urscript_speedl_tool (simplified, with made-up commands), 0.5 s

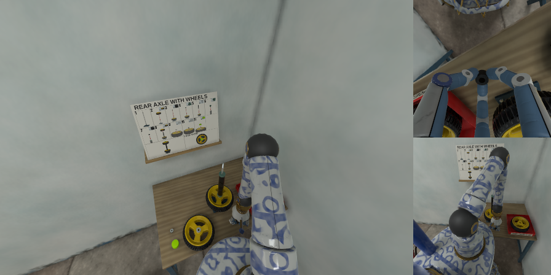R 177 888 345, 0 100 0, -79 0 62, 15, tips 0 -15 146, 13 8 146, -13 9 145. Base. Camera 1572, 0 63 78, 100 0 0

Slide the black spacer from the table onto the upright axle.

speedl(in_tool([-0.005, 0.034, -0.219, 0.00, 0.00, 0.00]), a=5)
rq_move(255)
set_thumb([0.000, 0.000, 0.000])
set_index([0.000, 0.000, 0.000])
set_middle([0.000, 0.000, 0.000])
set_base([0.000, 0.000, 0.000])
